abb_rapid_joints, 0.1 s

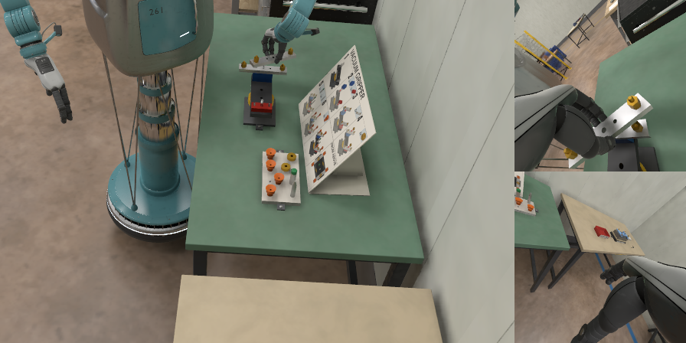R joints 9 143 -42 129 -30 5 156, 339 -455 1153, 0 0 -100, 100 0 0, 96, tips 15 -12 123, 21 106 124, 4 106 125. L joints 89 50 -99 104 -67 104 49, 332 275 1044, -1 0 -100, 100 -10 -1, 25, tips 15 -27 124, 21 -66 126, 4 -68 125. Torso joints 414. Base. Camera 1569 -794 2198, -53 45 -72, 58 81 8
T_ROB_R: MoveAbsJ [9.4,143.0,-41.9,129.0,-29.5,4.9,155.9], vmax, fine, tool0;
T_ROB_R: g_MoveTo 96.0;
T_ROB_R: Set_thumb [15.0,-12.0,123.1];
T_ROB_R: Set_index [21.2,105.6,124.3];
T_ROB_R: Set_middle [4.0,106.3,125.3];
T_ROB_L: MoveAbsJ [89.4,50.3,-99.3,104.0,-67.2,103.7,49.5], vmax, fine, tool0;
T_ROB_L: g_MoveTo 25.4;
T_ROB_L: Set_thumb [14.7,-26.5,123.9];
T_ROB_L: Set_index [21.1,-66.4,125.5];
T_ROB_L: Set_middle [4.3,-67.5,124.8];
Set_torso [414.0];
Set_base [0.0,0.0,0.0];

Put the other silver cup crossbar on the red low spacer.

T_ROB_R: MoveAbsJ [9.7,142.9,-42.0,129.0,-29.6,5.0,155.9], vmax, fine, tool0;
T_ROB_L: MoveAbsJ [94.9,34.3,-106.2,92.9,-66.4,104.2,38.3], vmax, fine, tool0;
T_ROB_L: g_MoveTo 10.4;
T_ROB_L: Set_thumb [15.9,-39.8,120.3];
T_ROB_L: Set_index [20.6,-57.1,122.8];
T_ROB_L: Set_middle [4.5,-63.2,124.0];
